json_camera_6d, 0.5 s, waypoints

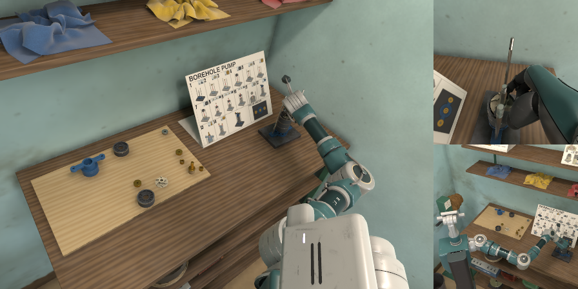R 302 -132 1217, -31 24 92, 91 -22 36, 16, tips 15 25 124, 15 67 126, 7 45 63, -10 43 56, -22 41 51. Base. Camera 886, 12 -68 -72
{"arm": {"position": [0.302, -0.132, 1.217], "rotation": [-0.294, -0.944, 0.151, 0.905, -0.225, 0.360], "gripper": 0.016, "thumb": [0.015, 0.025, 0.124], "index": [0.015, 0.067, 0.126], "middle": [0.007, 0.045, 0.063], "ring": [-0.010, 0.043, 0.056], "little": [-0.022, 0.041, 0.051]}, "base": [0.000, 0.000, 0.000]}

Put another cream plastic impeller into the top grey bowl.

{"arm": {"position": [0.302, -0.132, 1.217], "rotation": [-0.295, -0.943, 0.152, 0.905, -0.225, 0.361], "gripper": 0.023, "thumb": [0.015, 0.020, 0.124], "index": [0.015, 0.073, 0.125], "middle": [0.007, 0.044, 0.072], "ring": [-0.010, 0.040, 0.066], "little": [-0.021, 0.039, 0.058]}, "base": [0.000, 0.000, 0.000]}
